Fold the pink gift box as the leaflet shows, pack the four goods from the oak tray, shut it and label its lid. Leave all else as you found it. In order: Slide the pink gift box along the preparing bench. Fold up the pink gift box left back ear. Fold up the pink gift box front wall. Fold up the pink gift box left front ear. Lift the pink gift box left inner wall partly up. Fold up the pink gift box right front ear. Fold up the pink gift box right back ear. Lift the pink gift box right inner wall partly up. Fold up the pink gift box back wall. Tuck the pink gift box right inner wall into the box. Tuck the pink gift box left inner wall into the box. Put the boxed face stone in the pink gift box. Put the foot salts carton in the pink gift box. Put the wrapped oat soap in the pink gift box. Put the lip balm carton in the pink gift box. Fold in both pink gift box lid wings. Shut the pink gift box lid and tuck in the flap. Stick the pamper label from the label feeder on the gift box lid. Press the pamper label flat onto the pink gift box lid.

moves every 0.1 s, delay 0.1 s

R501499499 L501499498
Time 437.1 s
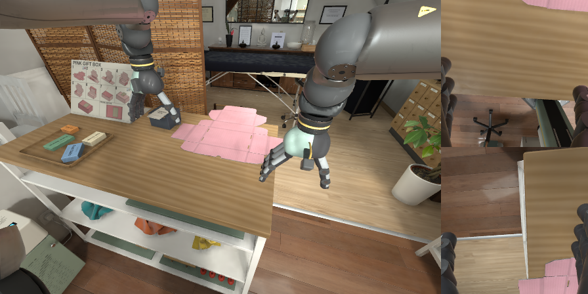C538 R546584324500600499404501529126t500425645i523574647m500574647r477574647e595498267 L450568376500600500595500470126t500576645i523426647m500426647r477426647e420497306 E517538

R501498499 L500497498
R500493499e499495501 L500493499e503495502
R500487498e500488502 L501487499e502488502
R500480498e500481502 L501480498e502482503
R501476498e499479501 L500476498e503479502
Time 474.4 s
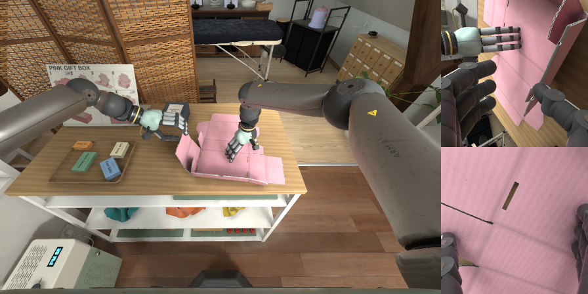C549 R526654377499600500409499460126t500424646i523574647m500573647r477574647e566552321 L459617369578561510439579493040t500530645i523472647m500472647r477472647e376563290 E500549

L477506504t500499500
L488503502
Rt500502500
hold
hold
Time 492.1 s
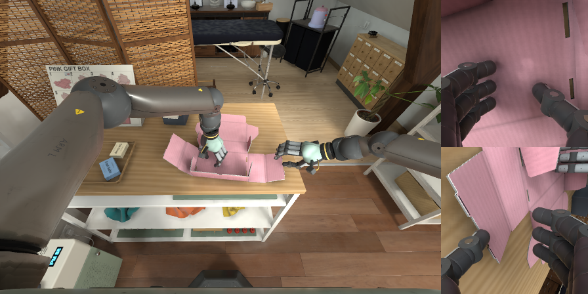C549 R561638356428563530442422523046t500464646i523528646m500527647r477528647e638561268 L493654367500600500411500546039t500529645i523472646m500472646r477472646e442551322 E500549

R469461503t500508499
R463465504t500508499e495490510 Lm500495502
R460470505t500507499e492490516 Lt500501501
R457476506500500501500
R457483506 Lt500501501
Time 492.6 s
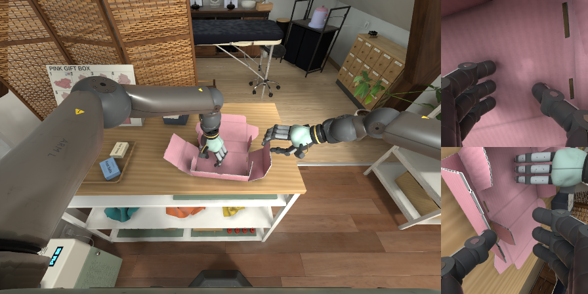C549 R545620358428562529442422523038t500472645i523528646m500527647r477528647e637556272 L493654367501600500411501546039t500528645i523472647m500472647r477472647e442551322 E500549

R458492505 Lt500502500
R459497505
R463502505t500499500
R476503504 Lt500502500
R507499500t500498500e503497497
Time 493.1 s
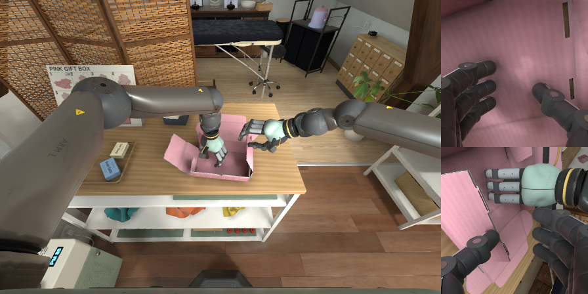C549 R524617360427562529442422523035t500474644i523528646m500527647r477528647e630557285 L493654367501600500411501546039t500529645i523472647m500472647r477472647e443551322 E500549

R535495496t500497500e516494477
R549497494t500497500e520495469
R549502494
R545506496t500498500 Lt500502501
R537509496t500499500
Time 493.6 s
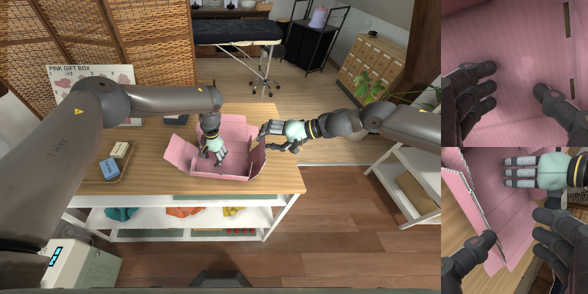C549 R544616358427562530442421523039t500471645i523528646m500527647r477528647e636555275 L493654367501600500411501546039t500529645i523473647m500473647r477473647e442551322 E500549

R529508497
R522506498
R511503499
Lr500494501
hold
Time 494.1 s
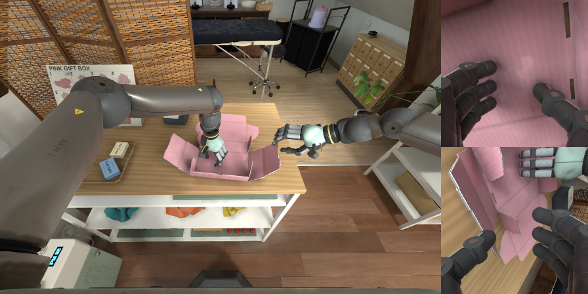C549 R556619357427562529443421523039t500470645i523528646m500527647r477528647e640555267 L493654367501600500411501546039t500529645i523473647m500473647r477473647e442551322 E500549

hold
R492496516t500502500i500498500m500498500r500498500
R485492531499501498500t500504500i500495500m500495500r500495500
R481495536498502493500e481491540 Lm500494502
R482501533497503489500t500504500i500496500m500495500r500495500e477488540 Lr500494502
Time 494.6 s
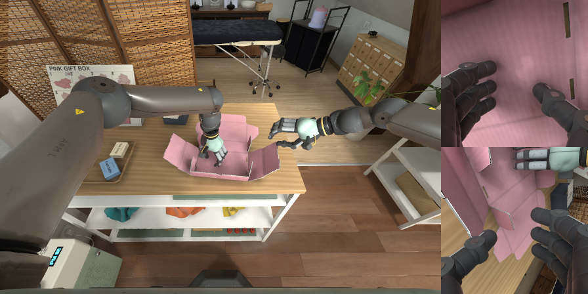C549 R552617365429564529441423524035t500472645i523525646m500525647r477525647e637555273 L493654367501600500411501546039t500529645i523473647m500473647r477472646e442551322 E500549

R484505529497504486500t500504500i500496500m500495500r500495500e474486539 Lt500503501
R486508526496505484500t500504500i500496500m500495500r500495500e471487538
R487510525496505483500t500504500i500496500m500495500r500495500 Lt500503501
R487511524495505483500t500504500i500496500m500495500r500495500 Li500498502
R486509525496505484500t500504500i500496500m500495500r500495500 Li500498501m500493501
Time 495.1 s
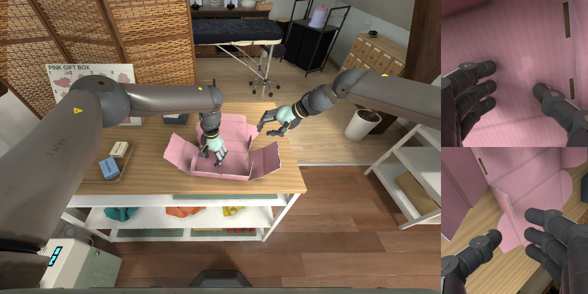C549 R545621380451582529425443534022t500478644i523519646m500518647r477518647e622548294 L493653367501600500411501546039t500529645i523472647m500473647r477472647e442550322 E500549

R486511524496505484500t500504500i500496500m500495500r500495500
R487511524496505483500t500504500i500496500m500495500r500495500
R486511524495505483500t500504500i500496500m500495500r500495500
R486511524495505483500t500504500i500496500m500495500r500495500
R488510522496504484500t500504500i500496500m500495500r500495500 Li500497501
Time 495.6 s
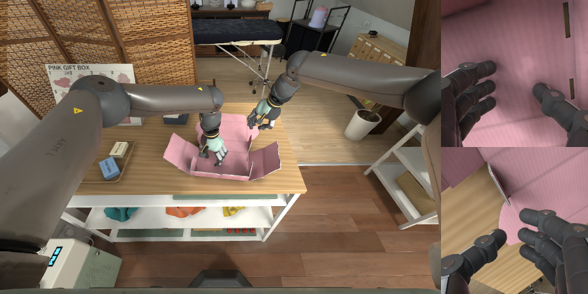C549 R539627392480595524416471545010t500483644i523514646m500511647r477511647e596542312 L493653367501600500411501546040t500529645i523472647m500471647r477472647e442550322 E500549

R492506514498503490500t500504500i500496500m500495500r500495500 Lm500495501
Rt500504500i500495500m500495500r500495500
Rt500504500i500495500m500497500
Rt500504500i500495500 Lt500504501m500496502
R500500500t500504500i500496500 Lm500497502
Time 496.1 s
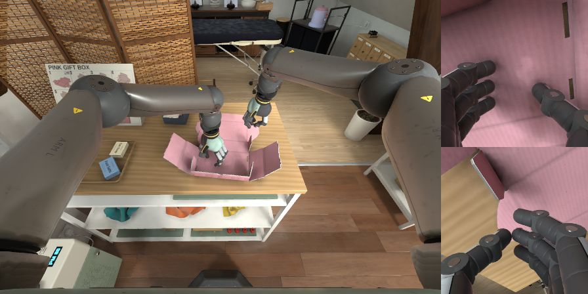C549 R536629397493597521414483549000t500488645i523507647m500505647r477505647e578542318 L493653367501600500411501546040t500529645i523472646m500471646r477472647e443550322 E500549

Rt500504500 Li500498502
R499505500t500504500
R499513499t500502499m500497499r500498499 Lr500495501
R498519498t500503498i500498499 Li500498501m500497501
R497520498500499500500
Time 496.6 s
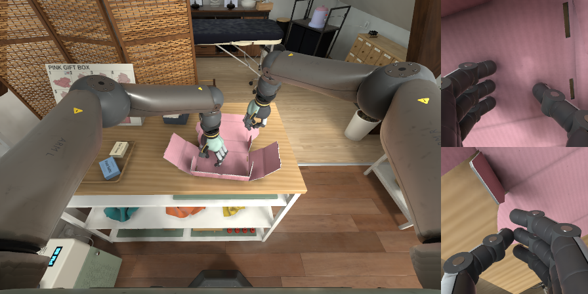C549 R536633396493597521414483549000t500491645i523504646m500506647r477503646e578543318 L493653367501600500411501546040t500529645i523472647m500471647r477472647e443550322 E500549

R497522497t500503499e500509501
R498527495i500499500
R498520492 Lm500497501
R498505489
R497491486 Li500497501m500498501
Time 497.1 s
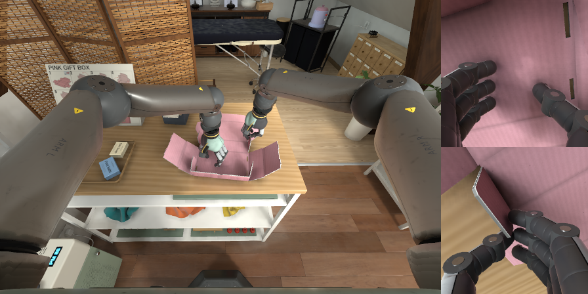C549 R535644393492597521414483548000t500491645i523503646m500505647r477503646e579549319 L493653367501600500411501546040t500529645i523472647m500471647r477472646e443550321 E500549

R497487483t500506497i500498499m500493497r500496499
R496488480500500500500t500515492i500492496m500488494r500491496
R495490477t500524485i500487493m500481490r500486493
R495493475t500525483i500485492m500478489r500487493
R494496475498500500500t500523484m500479489 Lt500504501
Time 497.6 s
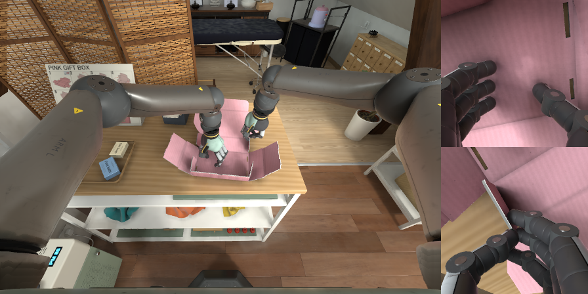C549 R533637384493597523414482548000t500498642i523501645m500507648r477492641e587545316 L493653367501600500411501546040t500529645i523472646m500471646r477472646e443550321 E500549

R492500475495499501500t500521486m500478489r500497498 Lm500499502
R492503477491499501500e495499502
R491506479488499501500r500500501e489499504
R489509481487499501500
R489511483488500501500i500484491m500478490
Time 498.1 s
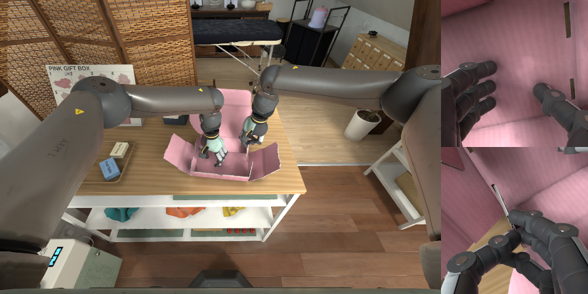C549 R530636374491599512415486550000t500498641i523503647m500508648r477487639e588543316 L493654367501600500411501546040t500530645i523473646m500472647r477472646e443551322 E500549

R490513488489500501500
R493513492492499501500 Lt500503501i500496502
R496514495494499501500
R498513498t500518488i500493496m500475489
Lt500502500i500495501r500497501
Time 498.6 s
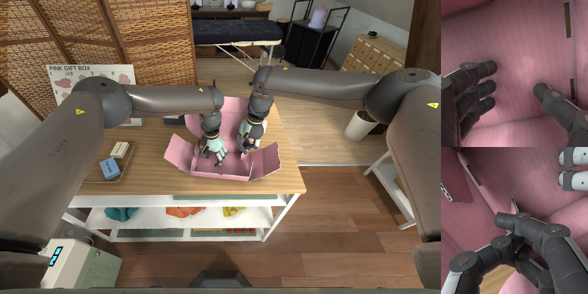C549 R526639369489599499415491551000t500502640i523488638m500510649r477487639e583546318 L494654368501600500411501546040t500530645i523473647m500472647r477471647e443551322 E500549

Lm500498501
hold
hold
Li500494501r500498501
L498506498t500506501i500490501m500494501r500494501
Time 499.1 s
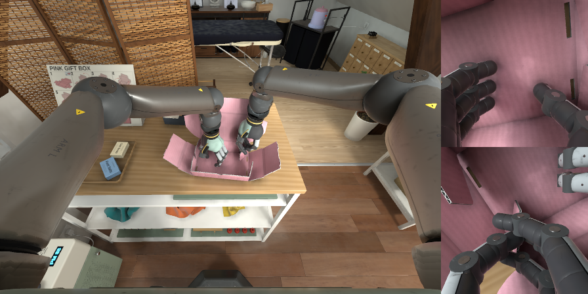C549 R526639369489599499415491551000t500500641i523488639m500512649r477487639e583546318 L494654368501600500411501546040t500530645i523473646m500472647r477471647e443551323 E500549

L498494496t500511501i500485501m500489501r500489501
L498483494t500514500i500481500m500484500r500485500
Rt500520486i500498500m500471487r500498499 L499473494501501501500i500487499m500487499r500487499
L498470492501503501500t500510499m500490499r500491499
L497473491501506501500t500510500i500495500m500492500r500493500
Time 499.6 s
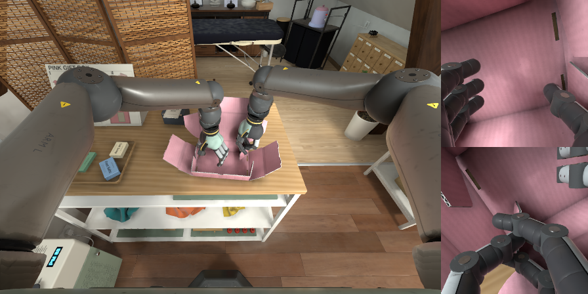C549 R526639368489599499415491551000t500502640i523487639m500512649r477486639e583546317 L493646364500600501412500547068t500543645i523454647m500457647r477456647e440546321 E500549

L494477492501509501500t500511500i500493500m500491500r500492500
L493479492502511501500t500512500i500491500m500490500r500490500
L492483491503513502500t500512500i500489500m500489500r500489500
L492487490503516502500t500512500i500489500m500489500r500489500e490484496
L491490490503517502500t500512500i500488500m500488500r500489500e488484495
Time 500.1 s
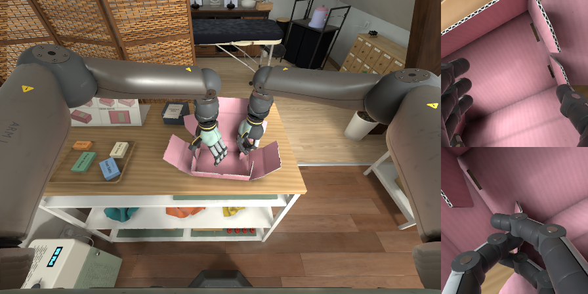C549 R526639368489599499415491551000t500501641i523486639m500513650r477485638e583546317 L490634360498600505423495563097t500558645i523443647m500443647r477443647e433537320 E500549

L491491490503518502500t500512500i500489500m500488500r500488500
L490492490503517502500t500511500i500491500m500491500r500488499
L490493490503517501500i500493500m500493500
L490494491504517501500t500506500
L491495491504518502500
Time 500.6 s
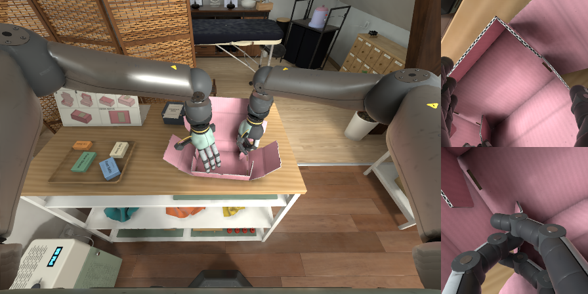C549 R526639368489599499415491551000t500501641i523486639m500513650r477485638e583546317 L484630355498599513447488584126t500573645i523427647m500427647r477426646e426529317 E500549

L491497492504517502500
L491498493504517502500
L491500492503517502500
L490500492503517502500e487494494
L491500493504517502500e488494494
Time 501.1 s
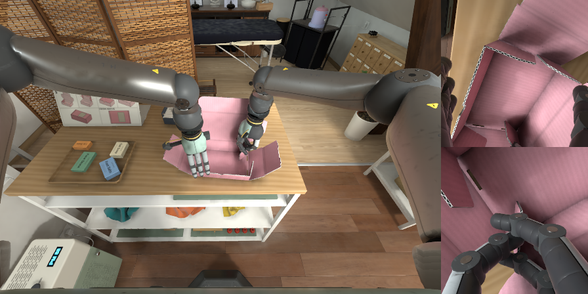C549 R526639368489599499415491551000t500502641i523486639m500513650r477485638e583546317 L479629350500598520478480595126t500576645i523426647m500426647r477426646e418526314 E500549

L491500493504517501500e486495493
L493511495503513501500e490505498
L497529499e499518506
L500534508498501500500e507522510
L503517521495500501500
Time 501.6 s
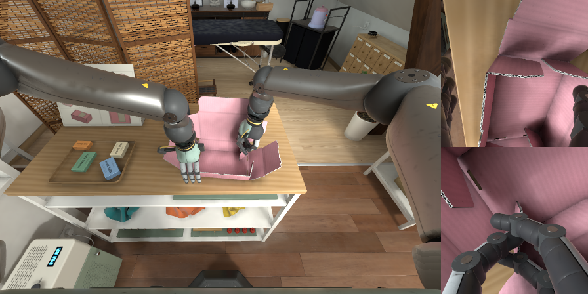C549 R526639368489599499415491551000t500501641i523486639m500513650r477485638e583546317 L476638350503597524499476597126t500576645i523426647m500426647r477426646e414529314 E500549

L504505527492500501500
L504501525491500501500
L502504518491500501500
L501509510491500501500r500501501
L501510505493500501500
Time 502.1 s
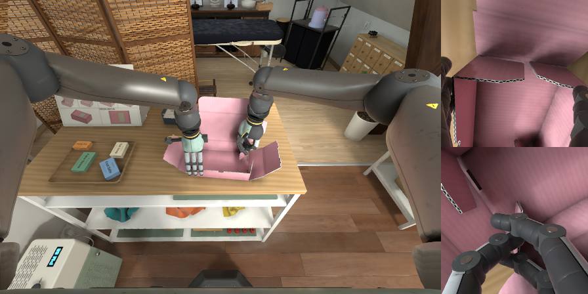C549 R526639368489599499415491551000t500502641i523486639m500513650r477485638e583546317 L478640360501599510499490599126t500576645i523426647m500426647r477425646e421532317 E500549

Lr500502501
L499509500t500497501
Rt500523485i500499500 L499508500496500500500t500496501r500503501
L499508500t500495502
hold
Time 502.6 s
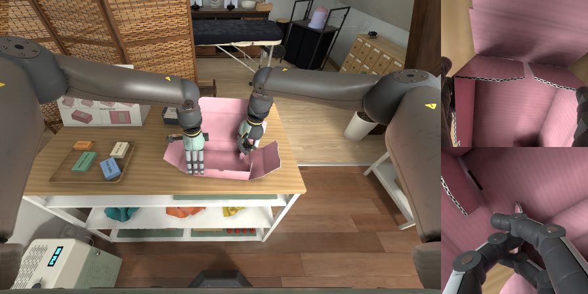C549 R526639369489599499415491551000t500502642i523486639m500513650r477485638e583546318 L478641361501600509499491600126t500579643i523426647m500426647r477425646e423533318 E500549

Lt500494503
R501509502
R504508505499499499500 Lt500493503r500503501
R508507507499498499500
R510506504 Lt500492504r500502501
R510503500
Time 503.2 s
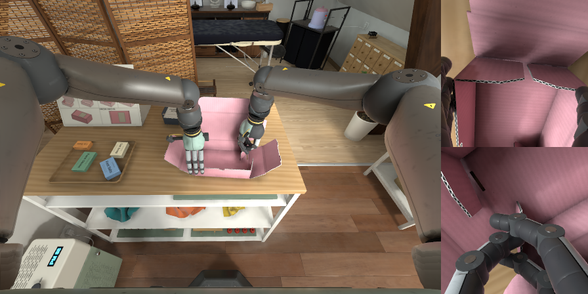C549 R528639370489599498414492550000t500503642i523485639m500514651r477485638e583546318 L478640361501600509499491600126t500578644i523426647m500426647r477427647e423533318 E500549

R508497500 Lt500491504r500501501
R505494500t500520485m500467485
R502495500 Lt500490504
Rt500489504i500519508m500490496r500519508 Lt500489504
Lt500488505
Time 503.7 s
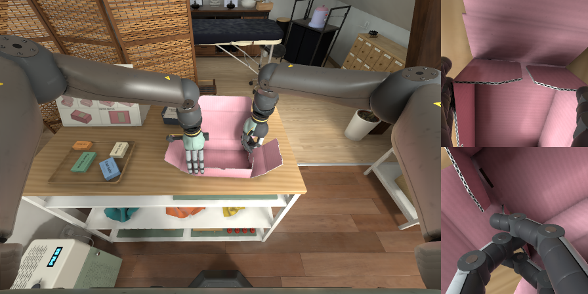C549 R530637369490599498414492550000t500506641i523485639m500514651r477485638e584544316 L478640361501600510499490600126t500579643i523426647m500426647r477425647e423533317 E500549

Rr500516507 Lt500487505
Lt500487505
Lt500486505r500502500
R500500499 Lt500486505
hold
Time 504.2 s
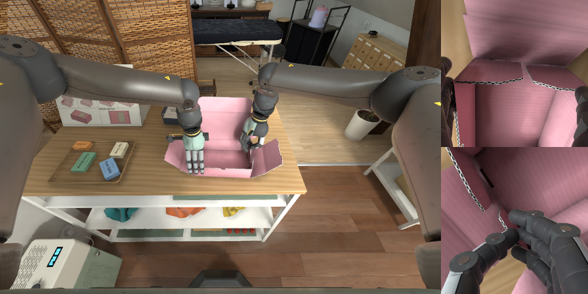C549 R530637369490599498414492550000t500496645i523504646m500510649r477502646e585544316 L478640361501600509499491600126t500577644i523426647m500426647r477426647e423533317 E500549

Lt500487505
Rt500504497i500498499m500493496r500499499
Rt500507497i500496499m500491496r500498499 Lt500487505
Rt500512494i500494497m500489495r500495498
Rt500518490i500491496m500484493r500492496 Lr500500501
R501490494500499501500t500513492i500496498m500488494r500496498 Lt500487505
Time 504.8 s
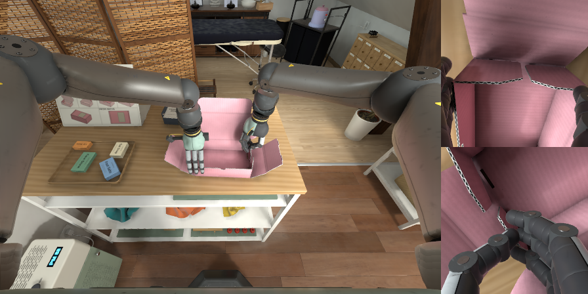C549 R530637369490599498414492550000t500497644i523500645m500509649r477500645e585544316 L478640361501600510499490600126t500576645i523426647m500426647r477427646e423533317 E500549

R503472486501498501500t500495499i500512502m500500497r500512502e514476492
R517466481503493504500t500475502i500523503m500515498r500523503e532470483 Lt500487505
R537476480504485507500t500468503i500527503m500520499r500527503
R554488482506480510500t500473502i500520501m500519500r500520501 Lr500502500
R559495486507479511500i500516501r500516501 Lr500502500
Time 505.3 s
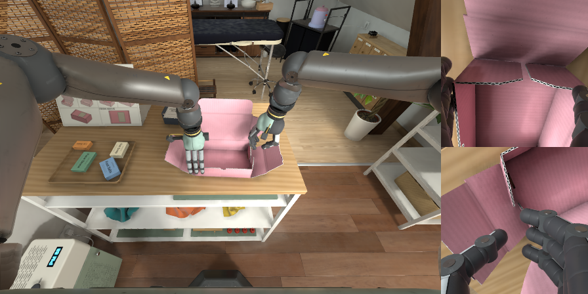C549 R541625361482598501408483535028t500478645i523519646m500524647r477519646e600535309 L478640361501600510499490600126t500575645i523426647m500426647r477426647e423533317 E500549

R558502488506481511500i500509500 Lt500488504
R554511490505487511500t500498500m500501499 Lr500501500
R549522492503493511500r500502500
R541531494502497511500
R527538497501499509500 Lt500489504
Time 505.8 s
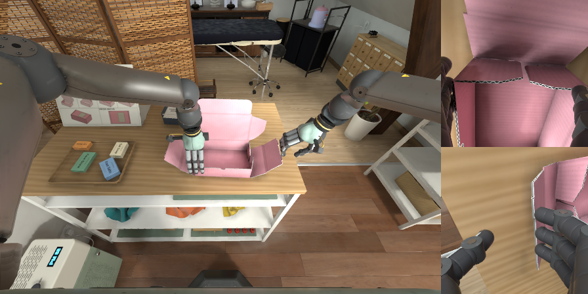C549 R570631356461592504408461509045t500468645i523530646m500531646r477530647e626542288 L478640361501600510499490600126t500575645i523426647m500426647r477427647e423533317 E500549

R510543499501500506500
R492534501501500507500
R477512502501500511500 Lt500490504
R468494503502501515500
R461485503502501517500 Lr500500501
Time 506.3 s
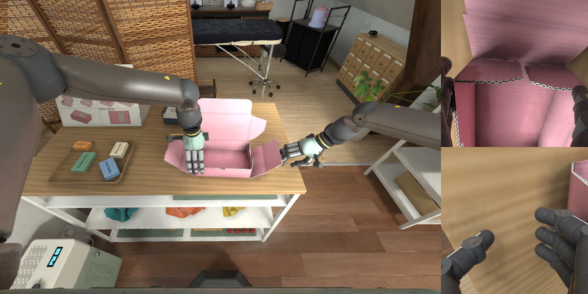C549 R568645356445583505417445508045t500468645i523530646m500531646r477530647e630553285 L478640361501599510499490599126t500575645i523426647m500426647r477426646e422533317 E500549

R457481504502500517500
R455479505501500515500
R453480505501500511500e493504507 Lr500502500
R455484505501500507500e491502512 Lt500489504
R458490504e489503516
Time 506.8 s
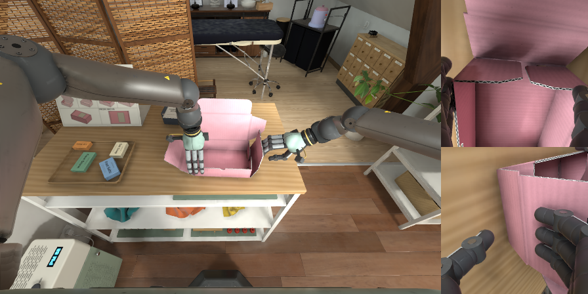C549 R543635359425566508434425507045t500468645i523529646m500531646r477530647e628558287 L478640361501600510499490600126t500575645i523426647m500426647r477426647e423533317 E500549

R461498504500500499500i500501501e485505518 Lt500490503
R467505504502500494500i500502501e483499520
R475510504505501488500i500503501e483494520
R482510505507501483500i500505501
R488508505507502479500
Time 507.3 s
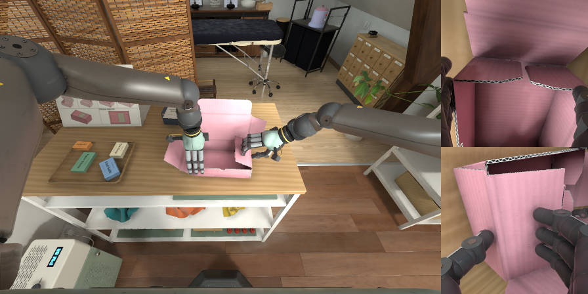C549 R529637361433574511426433504045t500468645i523529646m500531646r477530647e621558294 L478640361501600510499490600126t500576645i523426647m500426647r477426646e423533317 E500549

R491505506507503479500i500503501
R492505506507503479500 Lr500501501
R494504505505502484500t500504499i500498500m500499500r500498499
Rt500507499i500496499m500498500r500497499
R499501502501500498500
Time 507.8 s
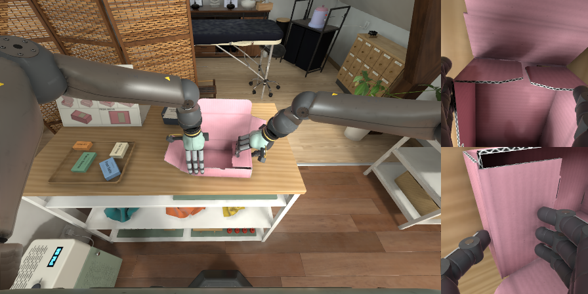C549 R526639364461589521409460501048t500464645i523532647m500530646r477529646e611551304 L478640361501600510499490600126t500576644i523426647m500426647r477426647e423533317 E500549

R499501501 Lt500489505
hold
hold
R499504505500498493500
R501508509499496487500
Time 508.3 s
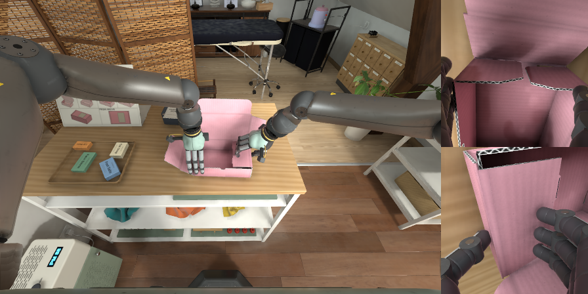C549 R526640364464591521407463500045t500467645i523532646m500529646r477528646e608550306 L478640361501600510499490600126t500576645i523426647m500426647r477426647e422533318 E500549

R500510509499498484500 Lt500489504
R500511507499501483500i500496500m500499500r500499500e464491519 Lr500499500
R501510505500503485500i500495500m500498500e466492516
R501510504500503487500r500498501
R501510504500502488500t500504500m500498500
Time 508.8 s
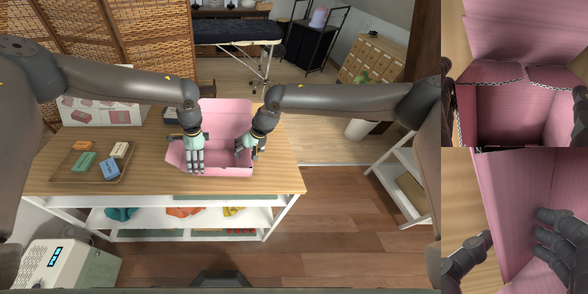C549 R527644367487597520401487501040t500470644i523530646m500528646r477527646e595546313 L478640361501600510499490600126t500575645i523426647m500426647r477426647e423533317 E500549

R501510503500502489500i500496500m500498500r500498500
R501508502500502493500t500504500i500496500m500498500r500498500 Lt500490503
R501506501500501496500t500504499i500495499r500497499
Rt500506499m500497500
Rt500507499i500496500r500497500
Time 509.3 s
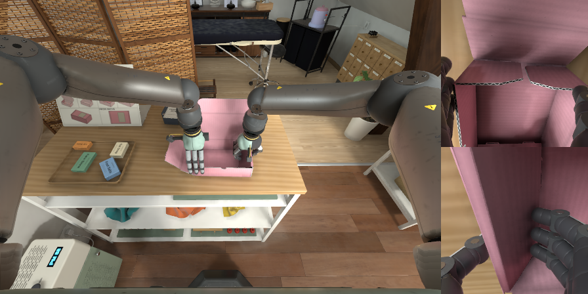C549 R527648368500598519400499504036t500472644i523526646m500525646r477524646e584546317 L478640361501600510499490600126t500576645i523426647m500426647r477426647e423533317 E500549

R501501500500500499500i500496500m500497500r500497500
Rt500508498i500495499m500496499r500497499
Rt500509498i500494499m500496499r500496499
Rt500510497i500494499m500496499
R501500500t500510497i500494499m500496499r500497500
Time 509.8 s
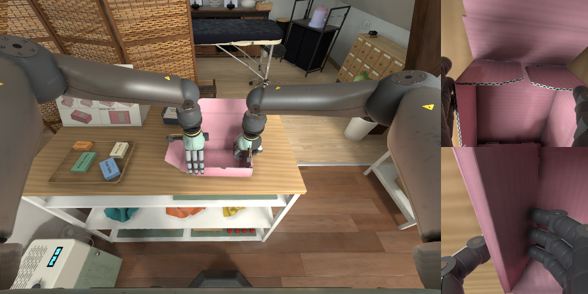C549 R528648368501598519400500504030t500475644i523524646m500522646r477520645e583546317 L478640361501600510499490600126t500576645i523426647m500426647r477426647e423533317 E500549

R503500500t500511497i500494499m500496499r500497500
R503499500t500512497i500494499m500496499r500496499
R503499500t500512497i500493499m500495499r500495499
R502499500t500511497i500493499m500494499r500494499
R502499500t500511496i500492498m500494498r500493498 Lt500489505
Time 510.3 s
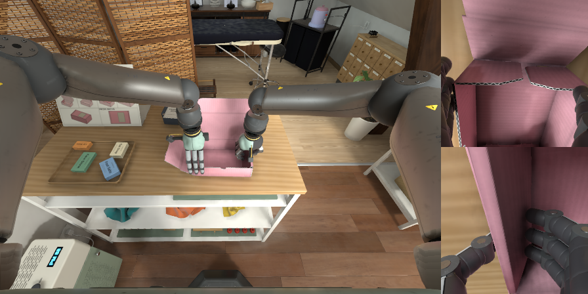C549 R529648368501598519400500504020t500481643i523520646m500518645r477517645e585546317 L478640361501600510499490600126t500576645i523426647m500426647r477426647e423533317 E500549

R502500500t500512496i500493498m500494499r500493498
R502501499t500512496i500493498m500494499r500492498
R503502499t500513496i500493498m500494499
R503503500t500514495i500491498m500493498r500491497
R503504500t500514495m500492498r500490497 Lt500489504
